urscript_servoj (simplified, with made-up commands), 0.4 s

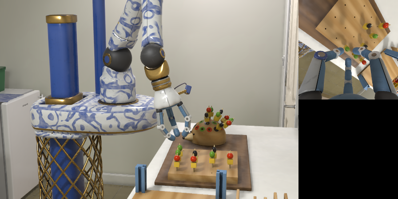R joints 32 28 -30 121 53 36 -29, 347 -328 116, 31 -1 -95, 28 -96 10, 27, tips 0 -21 147, 19 11 147, -18 11 147. Torso joints 571. Base. Camera 558 -1656 503, -22 96 -20, 98 22 -1
servoj([0.5524, 0.4818, -0.5265, 2.1062, 0.9255, 0.6368, -0.5031])
rq_move(207)
set_thumb([0.000, -0.021, 0.147])
set_index([0.019, 0.011, 0.147])
set_middle([-0.018, 0.011, 0.147])
set_torso([0.571])
set_base([0.000, 0.000, 0.0000])

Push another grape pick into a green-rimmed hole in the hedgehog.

servoj([0.5629, 0.4975, -0.5097, 2.1078, 0.9497, 0.6199, -0.5238])
set_index([0.018, 0.011, 0.147])
set_base([0.000, 0.000, -0.0001])
